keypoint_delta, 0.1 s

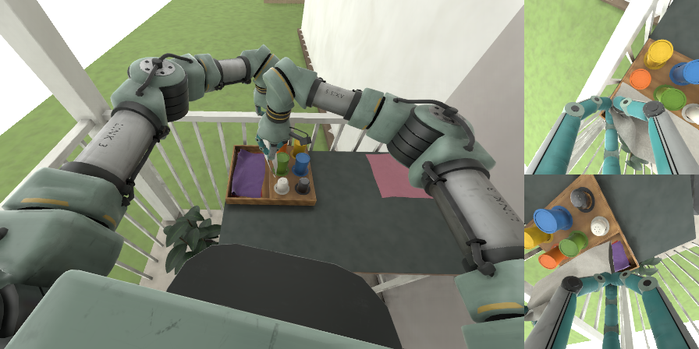R 25 443 433, -9 99 10, -88 -3 -48, 0, tips 0 -8 144, 5 2 143, -8 4 144. L 30 446 656, 12 89 43, 86 11 -49, 3, tips 0 12 145, 7 -4 145, -7 -4 145. Base. Head 12 52. Camera 707, 0 79 62, 100 0 0

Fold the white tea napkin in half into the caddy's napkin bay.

R503500500499500501499500501t500508496i490495494m512494493 L502500500496500503504501498t500498499i496502498m504503498 B496519500 E500500
